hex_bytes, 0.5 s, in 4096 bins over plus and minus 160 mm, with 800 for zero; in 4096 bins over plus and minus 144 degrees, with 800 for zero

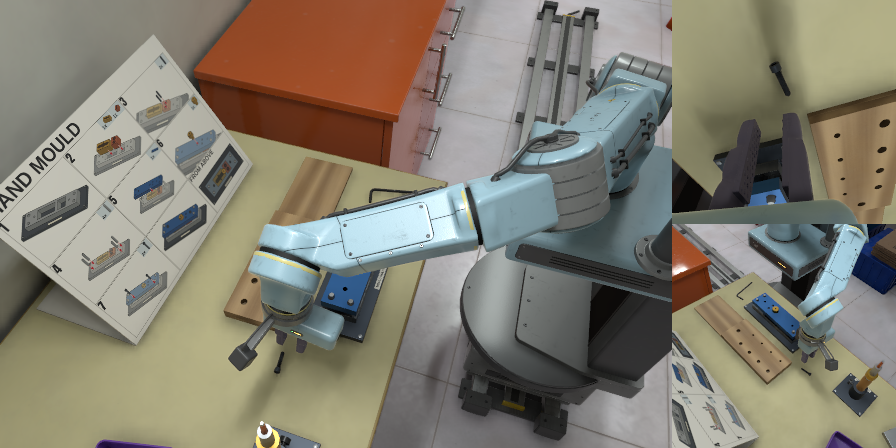R -78 724 358, -10 99 -4, -92 -8 38, 20. Camera 1520, 0 79 62, 100 1 0

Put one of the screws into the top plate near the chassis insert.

98C86090183E7A6788B7E
